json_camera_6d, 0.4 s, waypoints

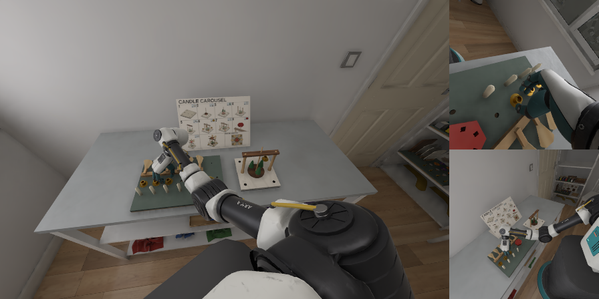R -275 135 730, -2 69 72, -80 42 -43, 30, tips 15 24 124, 24 69 126, 6 69 125, -10 40 65, -22 39 59. Base. Head -36 45. Camera 683, 2 -69 -72
{"arm": {"position": [-0.275, 0.135, 0.730], "rotation": [0.602, 0.582, -0.547, -0.798, 0.424, -0.428], "gripper": 0.030, "thumb": [0.015, 0.024, 0.124], "index": [0.024, 0.069, 0.126], "middle": [0.006, 0.069, 0.125], "ring": [-0.010, 0.040, 0.065], "little": [-0.022, 0.039, 0.059]}, "base": [0.000, 0.000, 0.000], "head": [-0.626, 0.779]}

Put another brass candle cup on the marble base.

{"arm": {"position": [-0.273, 0.149, 0.744], "rotation": [0.602, 0.582, -0.547, -0.798, 0.424, -0.428], "gripper": 0.030, "thumb": [0.015, 0.024, 0.124], "index": [0.024, 0.069, 0.126], "middle": [0.006, 0.069, 0.125], "ring": [-0.010, 0.040, 0.065], "little": [-0.021, 0.039, 0.059]}, "base": [0.000, 0.000, 0.000], "head": [-0.625, 0.778]}
